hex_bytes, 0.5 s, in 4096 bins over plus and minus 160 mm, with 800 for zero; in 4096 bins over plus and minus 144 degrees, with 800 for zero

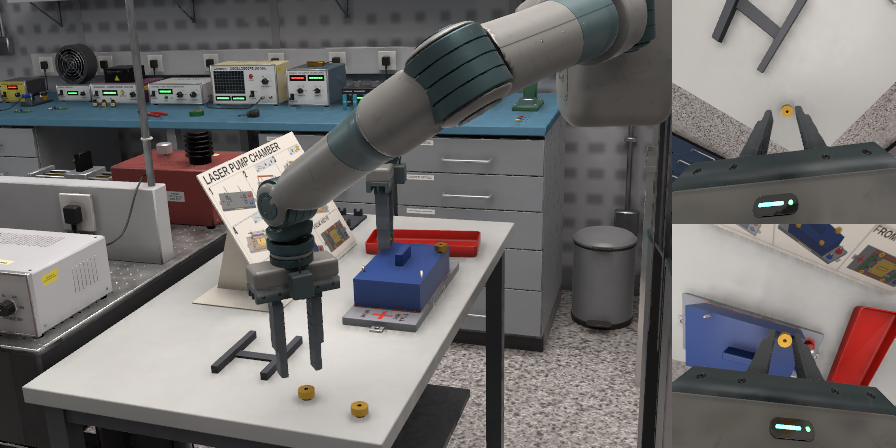R 71 543 1631, 0 100 1, 22 -1 98, 33. L -87 576 1160, 0 100 1, 92 0 38, 42. Base. Camera 633, -2 29 96, 100 5 0

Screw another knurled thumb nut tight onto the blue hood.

7F580280180180148ABE8800800800800800800AB9800800800
